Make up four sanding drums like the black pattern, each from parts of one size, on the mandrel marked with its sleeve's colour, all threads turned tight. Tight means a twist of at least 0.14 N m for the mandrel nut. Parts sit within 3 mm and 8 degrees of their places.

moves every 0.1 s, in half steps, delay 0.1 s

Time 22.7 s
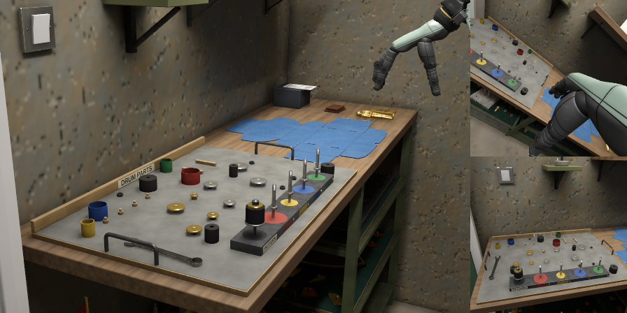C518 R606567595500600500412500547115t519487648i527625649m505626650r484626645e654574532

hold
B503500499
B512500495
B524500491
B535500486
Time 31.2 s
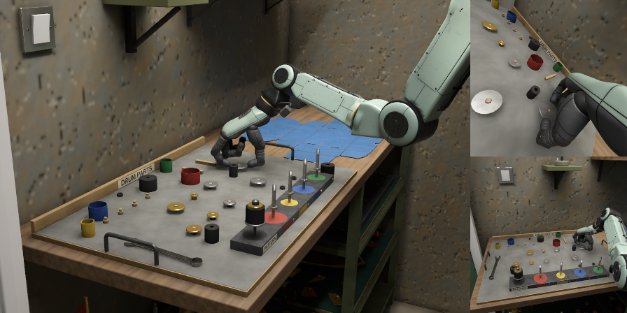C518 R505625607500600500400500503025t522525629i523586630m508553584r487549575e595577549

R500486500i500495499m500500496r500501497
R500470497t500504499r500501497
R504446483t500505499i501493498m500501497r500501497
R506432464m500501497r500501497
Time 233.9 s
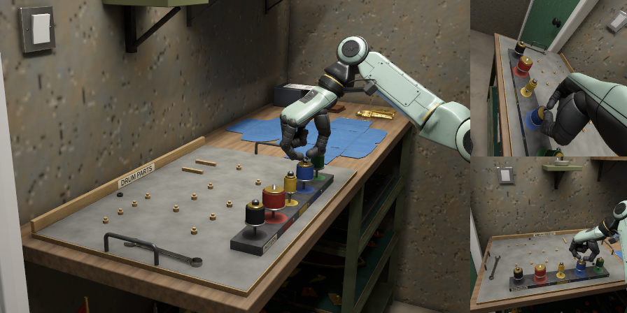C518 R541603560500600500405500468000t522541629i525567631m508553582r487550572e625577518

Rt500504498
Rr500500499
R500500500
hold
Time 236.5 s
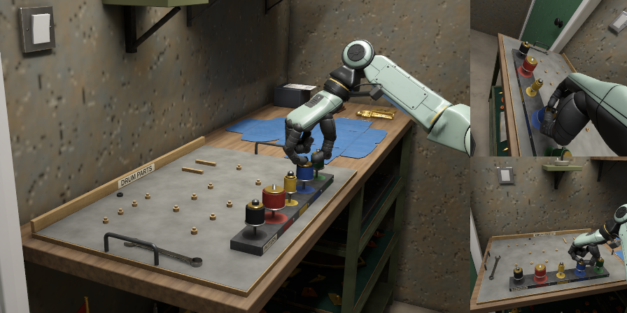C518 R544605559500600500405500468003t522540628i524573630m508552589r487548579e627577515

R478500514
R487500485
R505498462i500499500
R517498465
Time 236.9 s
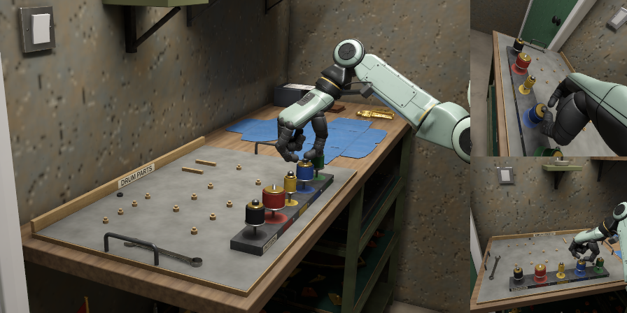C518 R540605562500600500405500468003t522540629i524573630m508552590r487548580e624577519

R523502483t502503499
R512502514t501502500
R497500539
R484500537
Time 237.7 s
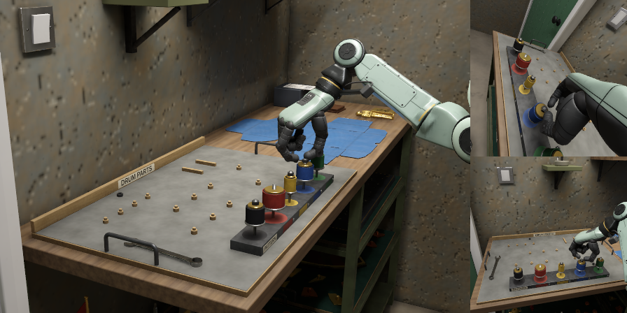C518 R540605562500600500405500468003t522540629i524572631m507552590r487548580e624577519

R523502483
R512500514t501502499
R497500539
R483502535
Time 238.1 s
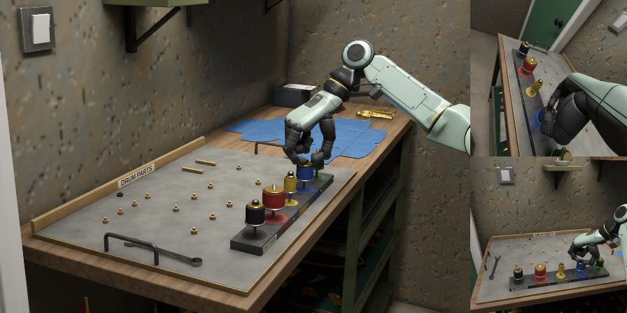C518 R544605559500600500405500468003t522541629i524573631m507552590r487548580e627577515

R478502514
R487500485
R505498462
R519498463
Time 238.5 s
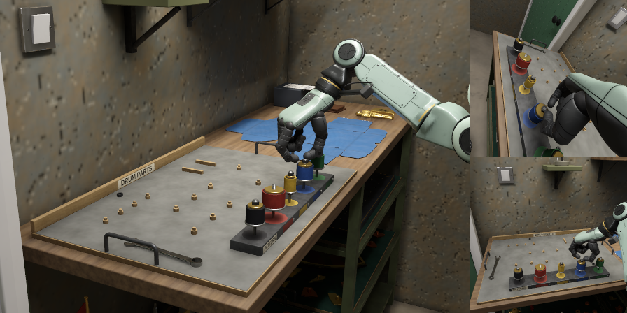C518 R540605562500600500405500468003t521540629i524572631m507552590r487548580e624577519

R523500483
R512500514
R497502539
R484502537
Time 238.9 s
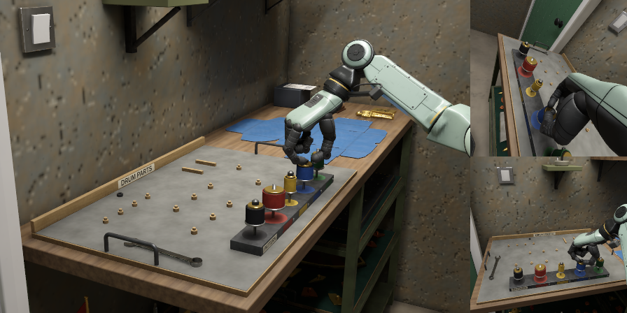C518 R544605558500600500405500468002t523541628i524573631m507552590r487548580e627577515

R478500514
R487500485
R505498462
R519498463
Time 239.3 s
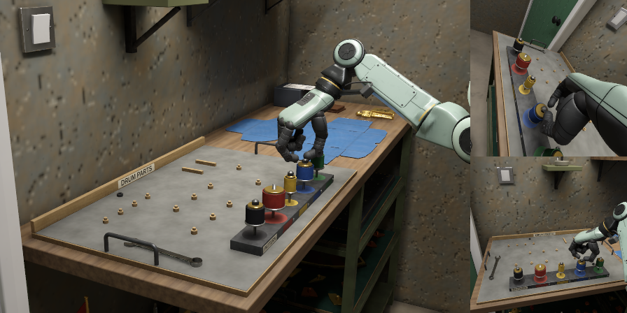C518 R540605562500600500405500468003t521540629i524572631m507552590r487548580e624577519

R523500483
R512502514
R495502538
R483500535
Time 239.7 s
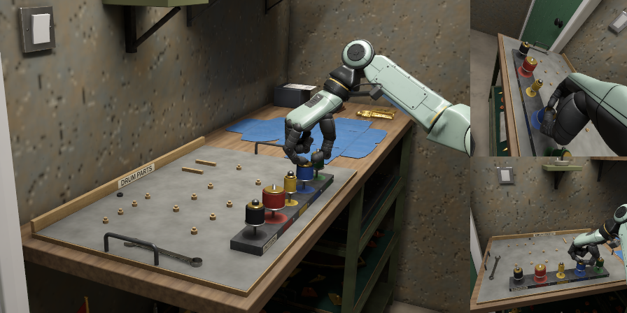C518 R544605558500600500405500468002t523541628i524573631m507552590r487548580e627577515

R477500517
R488500486
R505498462
R517500462t501500500
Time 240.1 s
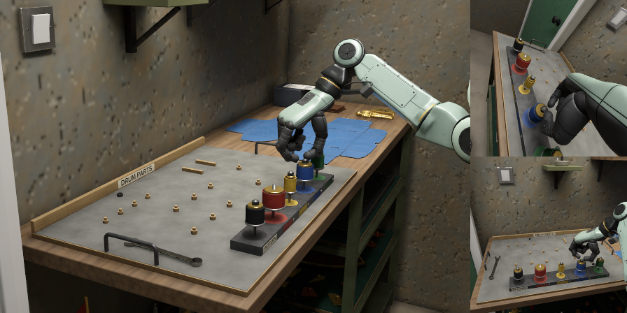C518 R540605562500600500405500468003t521540628i524572631m507552590r487548580e624577519

R523502483t502503500
R516502500
hold
R503500503
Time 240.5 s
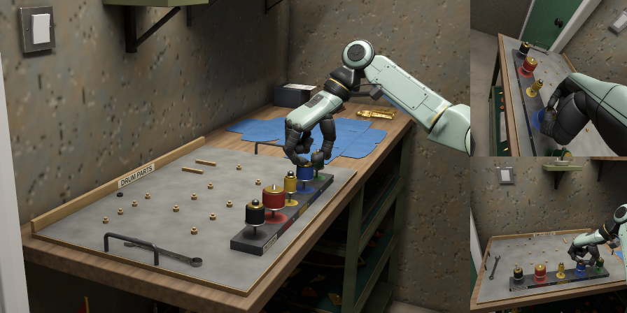C518 R544605557500600500405500468002t522541629i524572631m507552590r487548580e628577515

hold
Rt500499500
R495500512
R487500534
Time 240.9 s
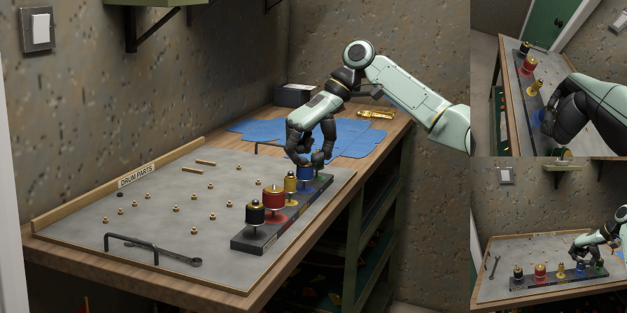C518 R544605558500600500405500468002t522541629i524572631m507552590r487548580e628577515

R481500537
R477500517
R488500486
R505498462
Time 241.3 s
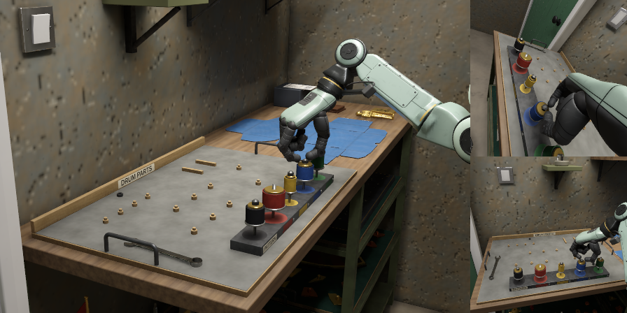C518 R540605563500600500405500468003t522540629i524572631m507552590r487548580e624577519

R517498462
R523500483t502503499
R513502515
R497502539
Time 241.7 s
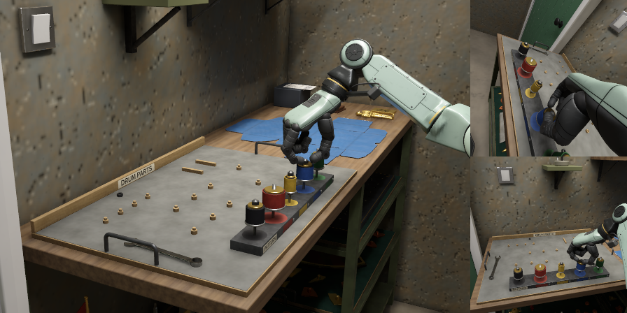C518 R543605557500600500405500468003t522540629i524572631m507552590r487548580e628577515

R481502537
R477502517
R487500485
R505498459
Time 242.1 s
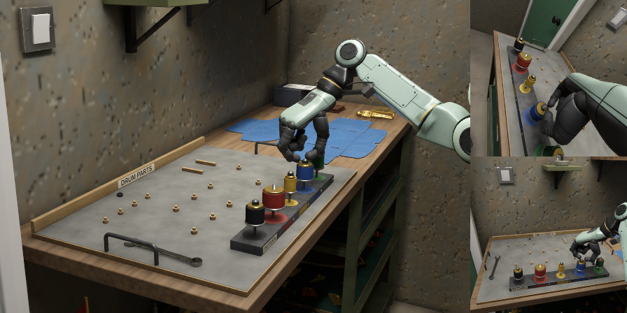C518 R540606563500600500405500468002t522541629i524572631m507552590r487548580e624577519

R519498463
R523500483t503503499
R512502514
R497502539
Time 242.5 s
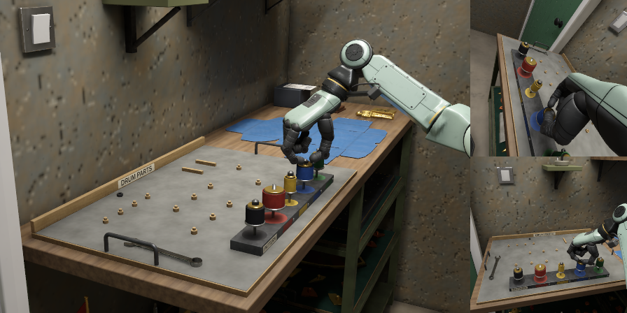C518 R543605557500600500405500468002t522541629i524572631m507552590r487548580e628577515

R484500537
R477500517
R487500485
R505498459
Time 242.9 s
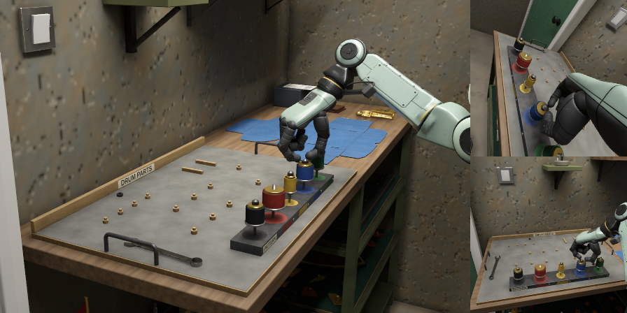C518 R540605563500600500405500468002t522541629i524572631m507552590r487548580e624577519

R517498462
R523500483
R513502515
R495502541
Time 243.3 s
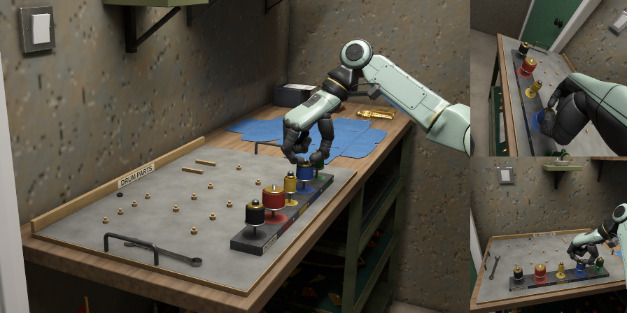C518 R543605557500600500405500468002t522541629i524572631m507552590r487548580e628577515

R481500537
R479500515
R487500485
R503498461
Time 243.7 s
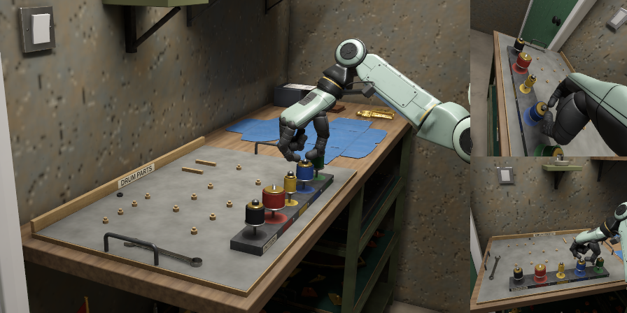C518 R541605563500600500405500468002t522541629i524572631m507552590r487548580e624577519

R519500463
R523502483
R512500514
R497500539
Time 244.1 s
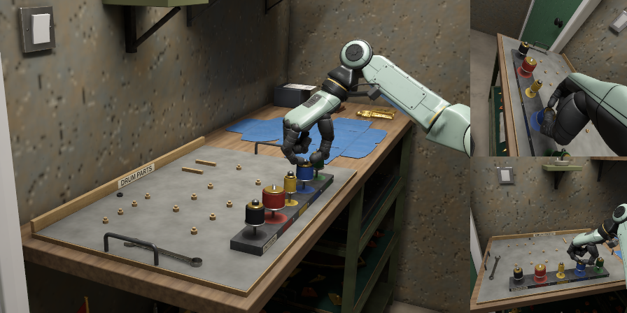C518 R543605557500600500405500468002t522541629i524572631m507552590r487548580e628577515

R484500537
R477502517
R487502485
R503498461
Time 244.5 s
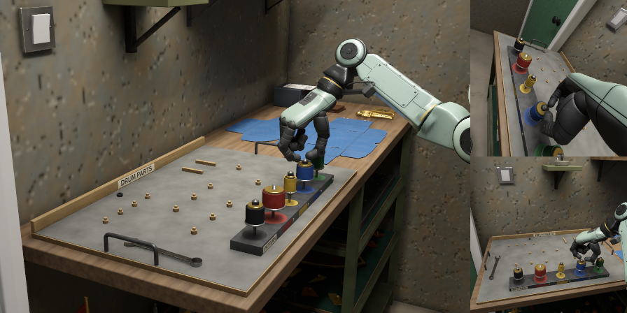C518 R540605563500600500405500468002t522541629i524572631m507552590r487548580e624577519

R513498466
R512500490
R504500507
R499502514
